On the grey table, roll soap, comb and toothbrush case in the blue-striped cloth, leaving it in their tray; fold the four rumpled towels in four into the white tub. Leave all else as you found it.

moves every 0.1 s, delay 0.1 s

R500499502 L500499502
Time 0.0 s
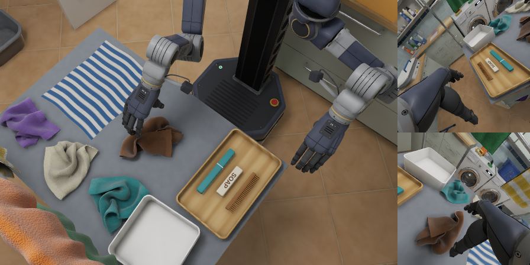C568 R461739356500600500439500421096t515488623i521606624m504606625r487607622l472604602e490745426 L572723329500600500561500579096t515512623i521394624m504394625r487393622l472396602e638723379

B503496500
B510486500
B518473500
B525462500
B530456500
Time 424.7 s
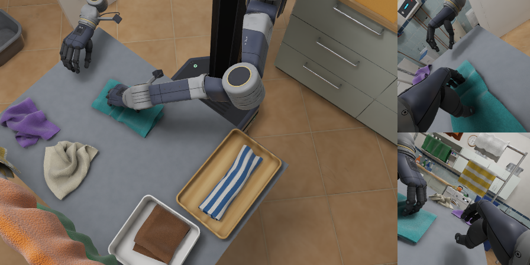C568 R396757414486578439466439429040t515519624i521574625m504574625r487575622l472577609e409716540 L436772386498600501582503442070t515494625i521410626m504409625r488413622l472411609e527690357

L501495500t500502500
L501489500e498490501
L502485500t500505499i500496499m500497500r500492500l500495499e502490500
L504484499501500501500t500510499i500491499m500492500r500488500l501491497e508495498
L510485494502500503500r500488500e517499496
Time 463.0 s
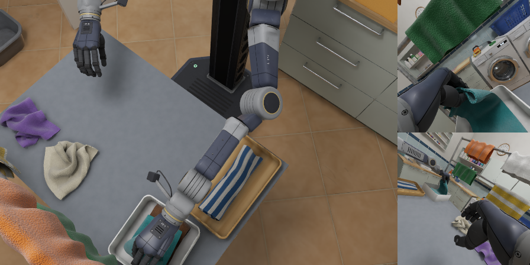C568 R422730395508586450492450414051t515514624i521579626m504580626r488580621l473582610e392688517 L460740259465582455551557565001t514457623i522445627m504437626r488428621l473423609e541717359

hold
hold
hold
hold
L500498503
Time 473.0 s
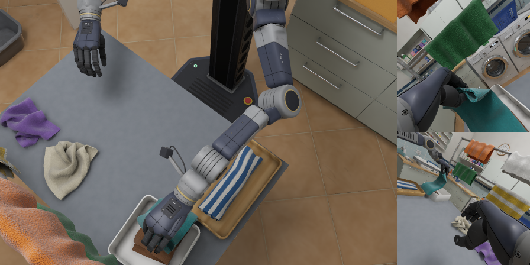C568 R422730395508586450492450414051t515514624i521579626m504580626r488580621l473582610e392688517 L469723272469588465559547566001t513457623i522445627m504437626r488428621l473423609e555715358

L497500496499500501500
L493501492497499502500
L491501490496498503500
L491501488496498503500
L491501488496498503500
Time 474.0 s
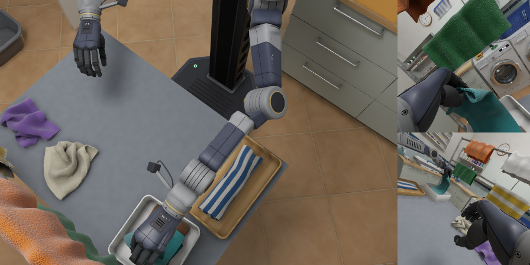C568 R422730395508586450492450414051t515514624i521579626m504580626r488580621l473582610e392688517 L461725261464581454550559564000t513457623i523445627m504437626r488428621l473423609e544716358

L493505490494497504500
L494504492495498504500
L496502496
hold
hold
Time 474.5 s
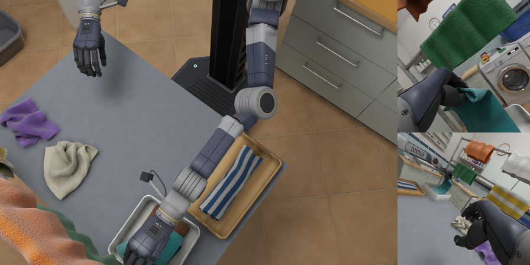C568 R422730395508586450492450414051t515514624i521579626m504580626r488580621l473582610e392688517 L457728256461575446544567560000t513456623i523445627m504437626r488428621l473423609e538716359

hold
hold
hold
L501499503
hold
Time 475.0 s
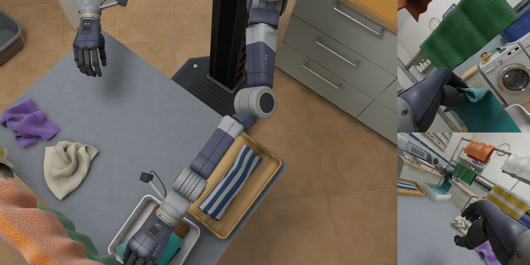C568 R422730395508586450492450414051t515514624i521579626m504580626r488580621l473582610e392688517 L457728255461574446544567560000t513456623i523445627m504437626r488428621l473423609e538716359

hold
hold
hold
hold
hold
L500504502
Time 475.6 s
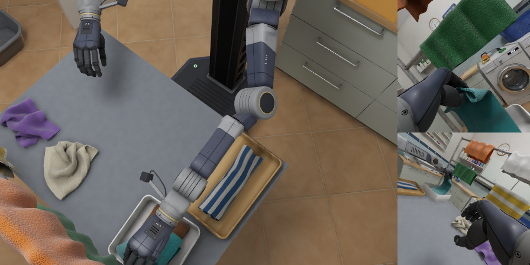C568 R422730395508586450492450414051t515514624i521579626m504580626r488580621l473582610e392688517 L457728256461574446544567560000t513456623i523445627m504437626r488428621l473423609e538717359

L500510502
L501514502
L501514502501499499500
L502515503
L502514504501500499500
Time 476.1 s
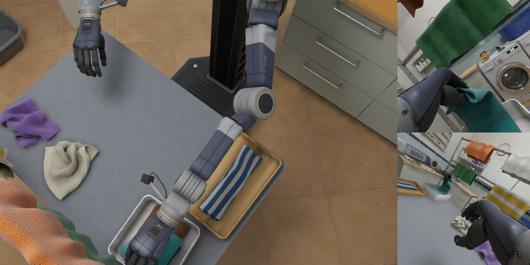C568 R422730395508586450492450414051t515514624i521579626m504580626r488580621l473582610e392688517 L457734256462575446544566561000t513456623i523445627m504437626r488428621l473423609e538718360

L504513506502500499500
L505512508502499498500
L506511509503499498500e506506502
L506510510503500498500
L508509511503499498500
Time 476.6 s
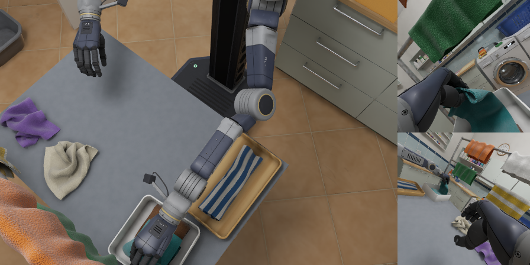C568 R422730395508586450492450414051t515514624i521579626m504580626r488580621l473582610e392688517 L459741258464578449545562564000t513456623i523445627m504437626r488428621l473423609e539722361

L508509512504499498500
L508507512504499498500
L508507511503499498500
L507507511502499498500
L506505510502499498500
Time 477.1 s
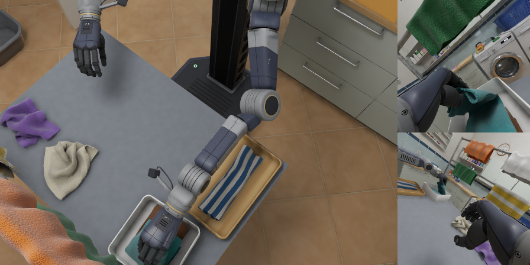C568 R422730395508586450492450414051t515514624i521579626m504580626r488580621l473582610e392688517 L463747264468582453546557568000t513456623i523445627m504437626r488428621l473423609e544728364

L504503506
hold
hold
hold
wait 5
L502502503
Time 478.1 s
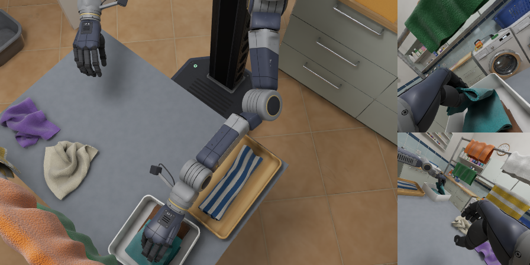C568 R422730395508586450492450414051t515514624i521579626m504580626r488580621l473582610e392688517 L465749266470584454547554570000t513456623i523445627m504437626r488428621l473423609e546730365

L504506506499500501500
L506508508499499501500
L506508508498499501500
L505508507
L505508507499500501500
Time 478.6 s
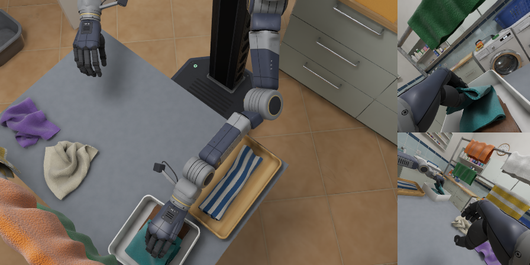C568 R422730395508586450492450414051t515514624i521579626m504580626r488580621l473582610e392688517 L467752269469582452545557569000t513456623i523445627m504437626r488428621l473423609e547735368

L505508507
L505510507499499501500
L504508506
L503508505499500500500
L502504503
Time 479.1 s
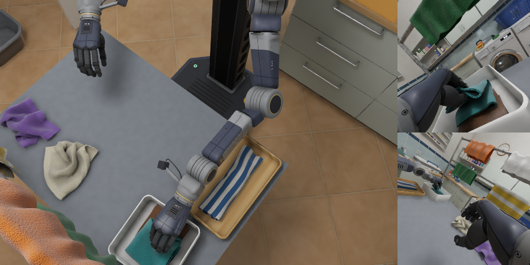C568 R422730395508586450492450414051t515514624i521579626m504580626r488580621l473582610e392688517 L469757272469581451544558568000t513456623i523445627m504437626r488428621l473423609e549741372

hold
hold
L500499500t503500499i498506496m500502500r500509500l500511500
L500498499t503524502i498483498m500493500r500502500l500505500
L499497499t504530501i497478495m500489499r500498500l500499500
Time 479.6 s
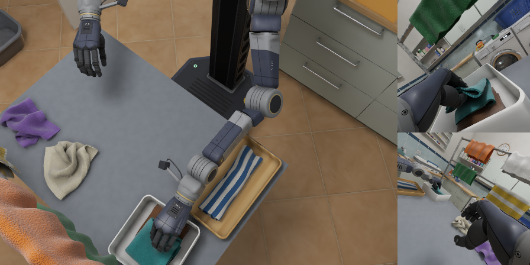C568 R422730395508586450492450414051t515514624i521579626m504580626r488580621l473582610e392688517 L469758272469581451544558568002t512458623i522444627m504438626r488432621l472429609e549741373

L499497499t504529500i497476496l500495500
L499498499t500507500i500493500m500496500r500497500
L500498499t498496500i501503502
L500498499t498492500
L500497499t499495500i501504501
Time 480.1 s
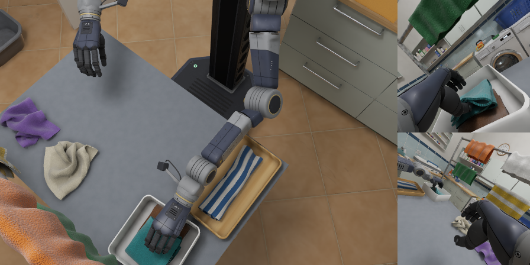C568 R422730395508586450492450414051t515514624i521579626m504580626r488580621l473582610e392688517 L468757271469581451544558568040t515482624i520425624m504428625r488428621l472426609e549740372

L499497499
hold
L500498500
hold
hold
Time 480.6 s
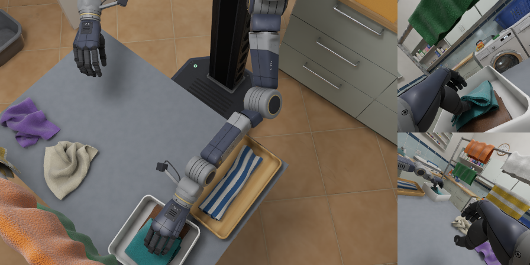C568 R422730395508586450492450414051t515514624i521579626m504580626r488580621l473582610e392688517 L468756270469581451544559568036t515479624i521428625m504428625r488428621l472426609e548739371

hold
L503498504503500498500
L505497507506500496500
L506496508508500495500e506490493
L506496509508500495500e505489492
L505495508507500495500
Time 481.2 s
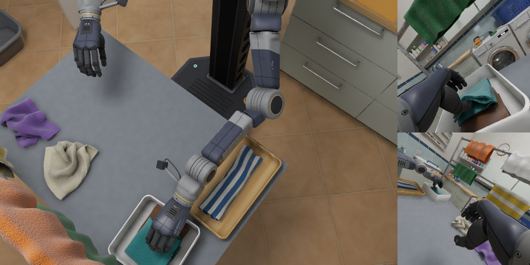C568 R422730395508586450492450414051t515514624i521579626m504580626r488580621l473582610e392688517 L470756273473586457547551572036t515479624i521428625m504428625r488428621l472426609e550737369

L504494508507501496500
L504491509506501496500
L504488510505501497500
L504487510504502498500
L503486509503502498500
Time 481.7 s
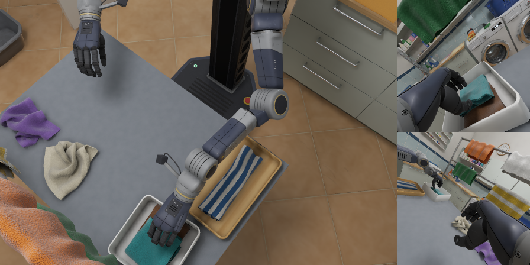C568 R422730395508586450492450414051t515514624i521579626m504580626r488580621l473582610e392688517 L472752278479592468551538577036t515478624i521428625m504428625r488428621l472426609e552733367

L500485510503502498500
L496483511503502498500
L493480514503502498500
L490477516503502498500
L489475516503502498500
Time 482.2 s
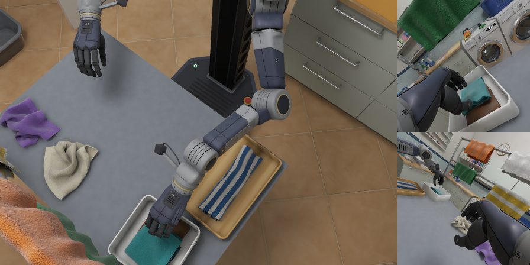C568 R422730395508586450492450414051t515514624i521579626m504580626r488580621l473582610e392688517 L471744284481595474555532577036t515478624i521428625m504428625r488428621l472426609e552729365

L488476516503502498500
L490479514502502498500e494484492
L493483511502502498500
L497491506
hold
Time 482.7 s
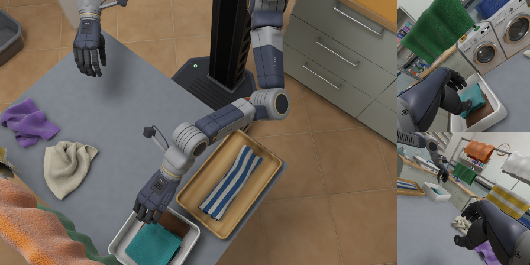C568 R422730395508586450492450414051t515514624i521579626m504580626r488580621l473582610e392688517 L465733291484597479559526576036t515478624i521428625m504428625r488428621l472426609e549722361

hold
L501499501
hold
Re500512500
Re500524503
Re501529503
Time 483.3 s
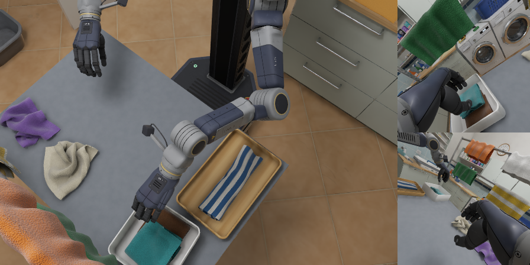C568 R422730395508586450492450414051t515514624i521579626m504580626r488580621l473582610e392690517 L465732291484597480559526576036t515478624i521428625m504428625r488428621l472426609e549722361

Re503533500
Re505537498
Re506536498
Re508537497
Re511540494
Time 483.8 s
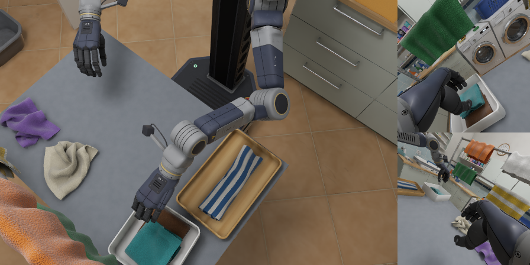C568 R422730395508586450492450414051t515514624i521579626m504580626r488580621l473582610e394709518 L465732291484597480559526576036t515478624i521428625m504428625r488428621l472426609e549722361

Re513541492
Re515540489
Re517539487
Re519537485
Re521535483
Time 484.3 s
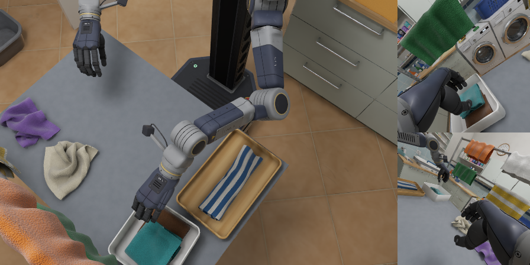C568 R422730395509586450492450414051t515514624i521579626m504580626r488580621l473582610e402731514 L465732291484597480559526576036t515478624i521428625m504428625r488428621l472426609e549722361

R500499501500500499500t500498500i500503500m500502500r500502500l500503500e520530484 L500500503l500501500
R496500504501501494500e512516493 L495502510499501502500t500495500i500502500m500502500
R493500508502502490500t500498500i500502500r500502500 L491503518499502504500t500499500i499500500m500501500
R491500511503502487500 L488504524498502505500t500494499i500503500m500502500
R489500512503502485500 L487505526498503506500t500502500i500499500m500499500
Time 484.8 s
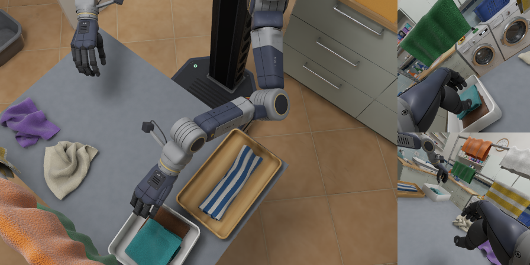C568 R421730397515586451487452413054t515513624i521582626m504581626r488582621l472585610e410743509 L463733295481596479560528575032t515476624i521429625m504429625r488428621l472426609e549725362

R489501511503502484500 L487506526499503506500m500499500
R490501511503502485500 L487505526499503506500i500499500m500499500
R490501511503501485500 L486505526498503506500
R490501511504501485500 L487506526498503506500
R490502511504502485500 L487506527498503506500e500514510
